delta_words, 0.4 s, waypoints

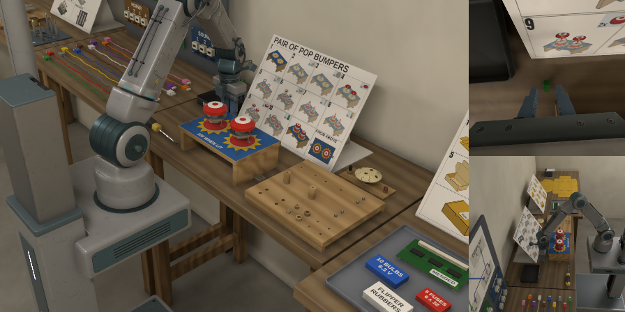R -7 804 1539, 0 100 0, 65 0 -76, 30. Base. Camera 821, 1 53 85, 100 -1 0

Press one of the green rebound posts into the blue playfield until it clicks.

R down 20 B500500500
